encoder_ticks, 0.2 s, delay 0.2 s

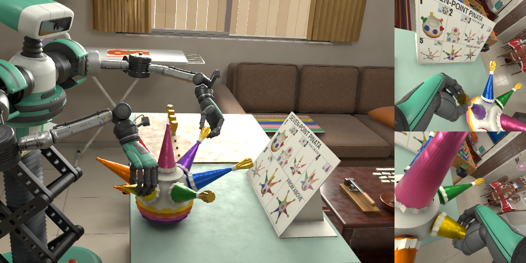R joints 76 53 -64 104 44 -93 57, 562 -267 159, -9 -16 -98, 95 -30 -3, 30, tips 13 23 124, 21 69 125, 4 67 125, -13 63 122, -27 64 109. L joints 92 43 -83 70 117 -50 62, 656 105 220, -13 -91 -38, -83 -12 55, 20, tips 15 -28 124, 21 -65 126, 3 -62 125, -13 -56 121, -28 -59 109. Torso joints 239. Base. Camera 977 -1318 801, -22 90 -37, 96 27 7
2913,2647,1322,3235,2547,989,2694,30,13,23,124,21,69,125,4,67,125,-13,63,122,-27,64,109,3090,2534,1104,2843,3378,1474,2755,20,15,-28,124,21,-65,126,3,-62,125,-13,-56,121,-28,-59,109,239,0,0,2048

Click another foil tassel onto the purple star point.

2911,2640,1319,3231,2543,991,2699,15,21,55,113,21,52,120,4,59,122,-12,57,120,-27,64,109,3086,2526,1100,2849,3374,1480,2762,5,18,-58,113,20,-44,119,4,-52,121,-13,-56,121,-28,-59,109,239,0,0,2048
